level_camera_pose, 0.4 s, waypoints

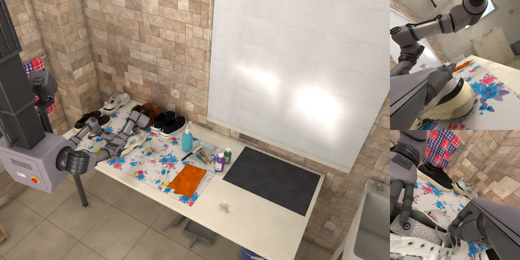R -403 1492 1765, -8 99 12, -55 -14 82, 0, tips 12 47 124, 21 51 126, 5 44 66, -12 41 59, -27 39 54. L -528 1546 1637, 41 87 -28, -83 48 28, 33, tips 56 -103 74, 31 -149 90, 5 -153 102, -20 -145 97, -44 -122 86. Base. Camera 2333, 1 64 77, 100 -2 0
R399873691492599512445486582000t500500500i500500500m500500500r500500500l500500500 L368886659541587472417548528033t500500500i500500500m500500500r500500500l500500500 B500500500

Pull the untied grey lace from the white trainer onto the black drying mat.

R398871691491599508454489588000t504514494i499483493m500501497r500501497l500501498 L366890658535588470414543526030t495498501i494501499r507514513l502504504
